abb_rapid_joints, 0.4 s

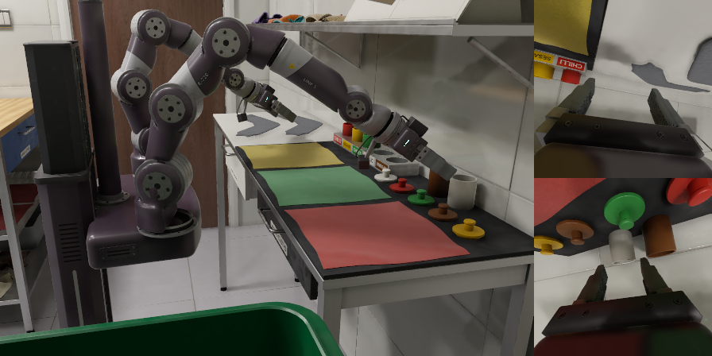R joints 19 13 16 93 7 2 -8, 603 -379 935, 78 -27 -57, 33 95 0, 59. L joints 13 -18 28 117 -11 -3 10, 483 281 934, 80 17 -58, -21 98 0, 94. Torso joints 480. Base. Camera 1 -1149 1208, 27 91 -31, 96 -29 0
T_ROB_R: MoveAbsJ [19.4,13.1,16.3,93.4,7.4,1.6,-7.8], vmax, fine, tool0;
T_ROB_R: g_MoveTo 59.4;
T_ROB_L: MoveAbsJ [12.7,-17.6,28.5,117.4,-10.6,-3.1,10.4], vmax, fine, tool0;
T_ROB_L: g_MoveTo 94.0;
Set_torso [480.5];
Set_base [0.0,0.0,0.0];

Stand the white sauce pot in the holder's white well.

T_ROB_R: MoveAbsJ [19.4,14.3,16.4,91.9,7.7,1.7,-8.1], vmax, fine, tool0;
T_ROB_R: g_MoveTo 56.4;
